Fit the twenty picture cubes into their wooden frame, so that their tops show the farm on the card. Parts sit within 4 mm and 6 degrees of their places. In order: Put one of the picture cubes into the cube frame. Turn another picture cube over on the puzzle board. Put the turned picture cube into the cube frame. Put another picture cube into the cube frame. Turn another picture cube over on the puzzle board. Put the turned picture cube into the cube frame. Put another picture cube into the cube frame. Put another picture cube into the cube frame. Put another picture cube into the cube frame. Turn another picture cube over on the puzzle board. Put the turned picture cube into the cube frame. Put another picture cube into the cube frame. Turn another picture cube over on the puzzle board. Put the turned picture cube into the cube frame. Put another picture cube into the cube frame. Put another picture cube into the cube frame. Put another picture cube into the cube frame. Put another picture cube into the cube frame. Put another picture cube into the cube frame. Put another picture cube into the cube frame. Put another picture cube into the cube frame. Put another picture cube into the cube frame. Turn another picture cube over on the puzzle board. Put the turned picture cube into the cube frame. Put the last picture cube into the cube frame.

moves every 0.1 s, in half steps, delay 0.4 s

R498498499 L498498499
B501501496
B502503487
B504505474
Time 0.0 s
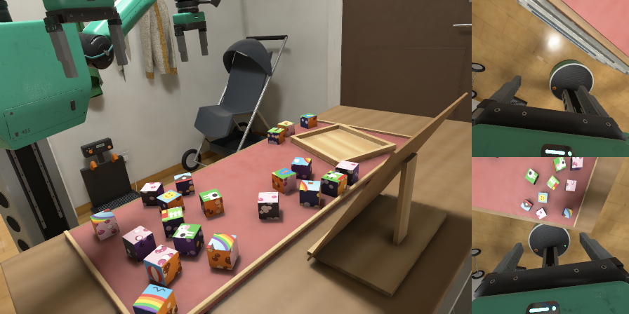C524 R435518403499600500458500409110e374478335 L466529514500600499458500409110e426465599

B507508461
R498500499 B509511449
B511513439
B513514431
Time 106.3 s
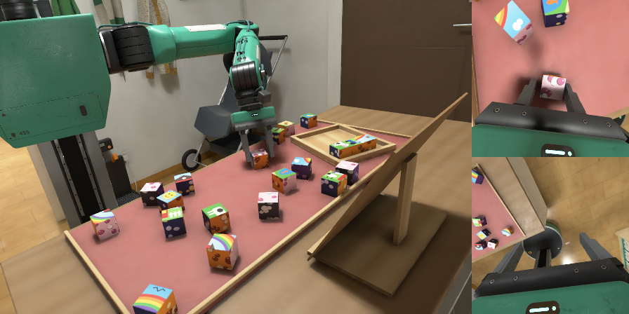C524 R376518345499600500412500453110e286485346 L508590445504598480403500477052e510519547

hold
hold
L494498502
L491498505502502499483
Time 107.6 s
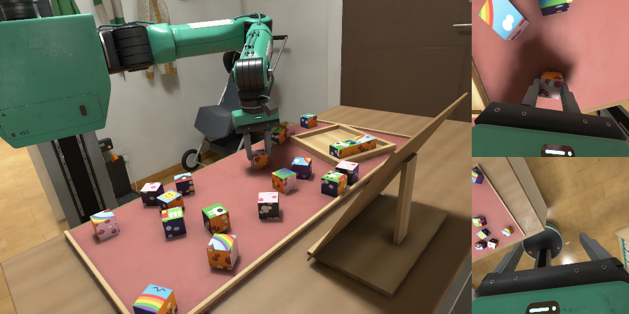C524 R376518345500600500412500453110e285485346 L507588445500600500402500478039e515517536

L500468494474500495500
L501486489452500490500e454532581
L501494487432500486500e427552613
L500494485419500483500
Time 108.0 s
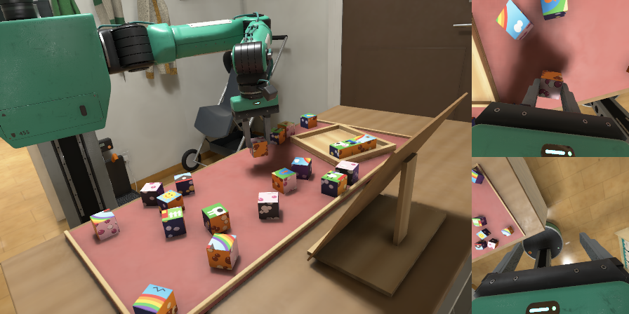C524 R376518345500600500412500453110e286485346 L508576445501600496402500478039e514517539

L501490487421500482500
L501490489438500486500
L500498492458500491500e444532546
L499530496478500496500e472522520
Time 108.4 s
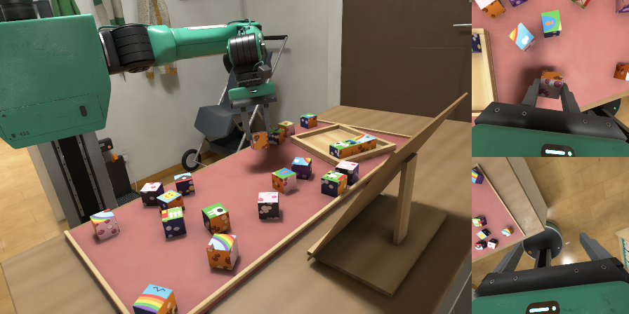C524 R376518346500600500412500453110e286484346 L508575442510589455403500477039e500526560

L498558501491500498509e494510502
L497564503e507500494
L497552505e511490493
L494536514e506478498
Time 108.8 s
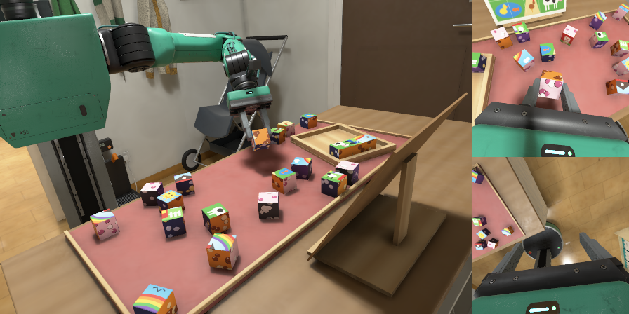C524 R376518345500600500412500453110e286485346 L509576440517568429403500477039e487532571

L492524523e494482508
L491520527e485494512
L492522525502500501512e485500514
L496516516
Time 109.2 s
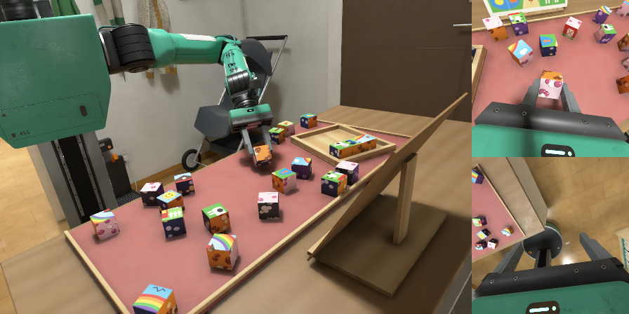C524 R376518345500600500412500453110e286484346 L509588442517568429403500477040e488530571

L499506504
L499500502
hold
L498494501513500503500
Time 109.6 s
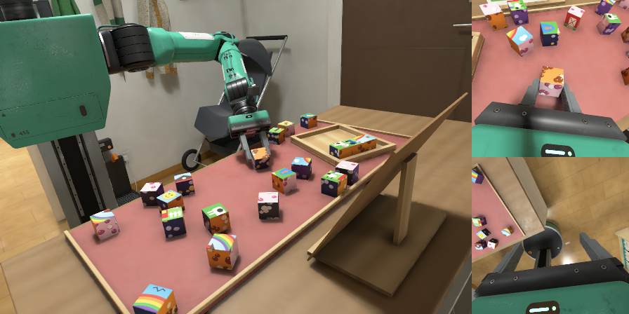C524 R376518346500600500412500453110e286485346 L508592446517568429403500477052e485530573

L499494498528500505500
L501494496551500511500
L501494498568500514500
L501490496577500516500
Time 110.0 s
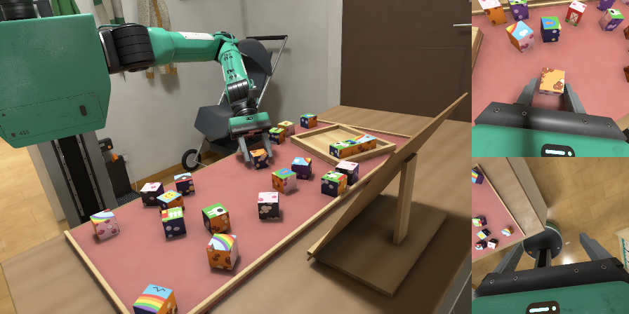C524 R376518345500600500412500453110e286485346 L508592446517569430403500477052e486529573

L499488496576500514500
L499488498561500512500
L498490501542500509500
L499494502522500504500
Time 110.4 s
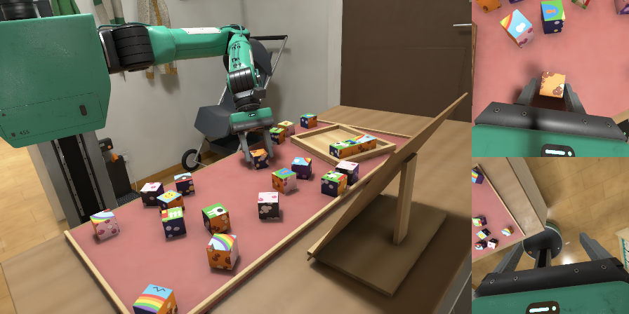C524 R376518345500600500412500453110e286485346 L508591445509592461403500477052e505521554

hold
hold
hold
L494498502500498500500
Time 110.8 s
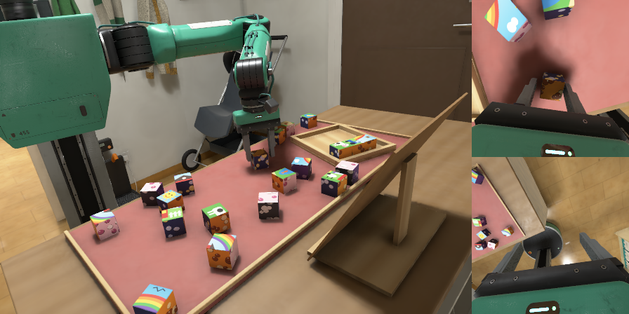C524 R376518345500600500412500453110e286484346 L508589445500600499403500478052e515517536

L493498504500496500483
L493498504
hold
hold
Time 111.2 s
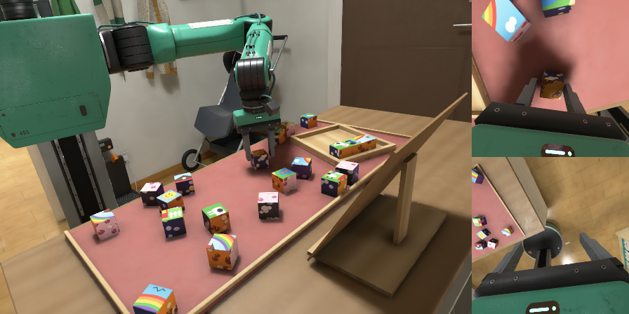C524 R376518345500600500412500453110e285484346 L508589445500600500403500477052e515517535

L498494501
L498478501
L499460502
L499442502
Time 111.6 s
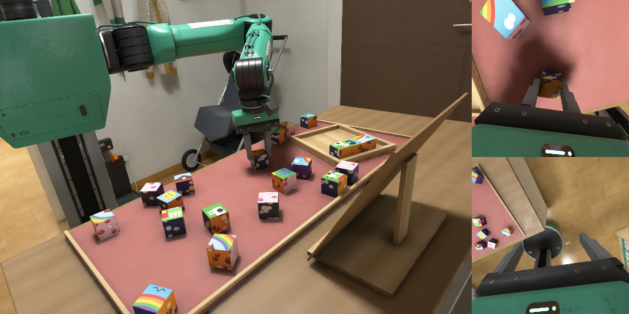C524 R376518345500600500412500453110e285485346 L507589445500600500403500476039e515517536

L498434501499500498500
L499448498489500497500
L500468494474500495500
L501486489451502488500e453532579
